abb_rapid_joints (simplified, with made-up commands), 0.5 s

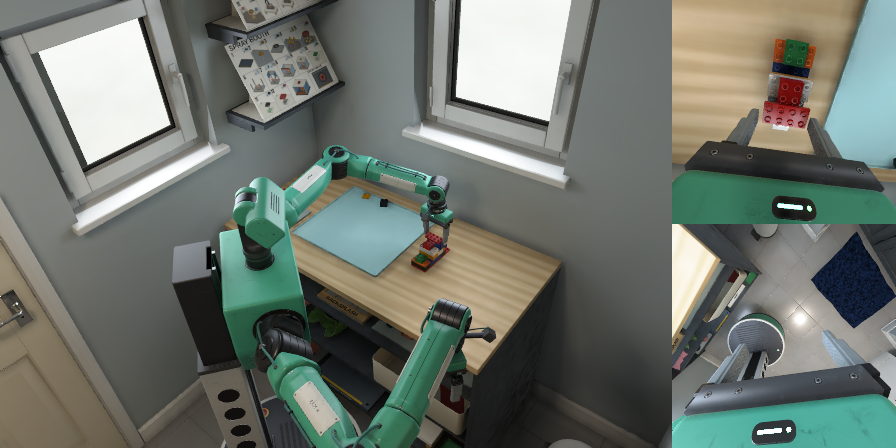R joints 133 71 -114 120 -71 98 -132, 448 -366 271, 0 0 -100, 0 -100 0, 110. L joints 98 45 -106 81 97 -80 -112, 681 335 97, 0 0 -100, -56 83 0, 73. Torso joints 612. Base. Camera 123 -1094 1374, 11 78 -62, 98 -20 -8
T_ROB_R: MoveAbsJ [132.5,71.4,-114.0,120.4,-70.5,97.8,-132.4], v10, fine, tool0;
T_ROB_R: g_MoveTo 110.0;
T_ROB_L: MoveAbsJ [97.8,45.5,-106.1,80.8,96.8,-80.3,-111.9], v10, fine, tool0;
T_ROB_L: g_MoveTo 72.8;
Set_torso [612.1];
Set_base [0.0,0.0,0.0];

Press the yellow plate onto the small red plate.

T_ROB_R: MoveAbsJ [132.5,71.5,-114.1,120.6,-70.6,97.7,-132.3], v10, fine, tool0;
T_ROB_L: MoveAbsJ [100.1,46.6,-106.7,81.4,98.1,-81.9,-106.0], v50, fine, tool0;
T_ROB_L: g_MoveTo 45.8;
Set_torso [613.6];
